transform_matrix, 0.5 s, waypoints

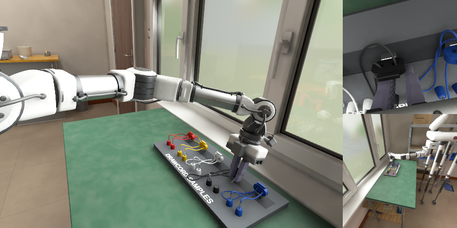R 790 -125 46, -26 4 -96, -12 -99 0, 15. Base. Camera 319 -412 452, 55 75 -37, 81 -58 3
matrix: 0.959 -0.116 -0.260 0.790 -0.110 -0.993 0.035 -0.125 -0.263 -0.005 -0.965 0.046; gripper: 0.015
base: 0.000 0.000 0.000

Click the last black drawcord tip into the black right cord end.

matrix: 0.959 -0.116 -0.260 0.792 -0.111 -0.993 0.035 -0.125 -0.262 -0.005 -0.965 0.046; gripper: 0.000
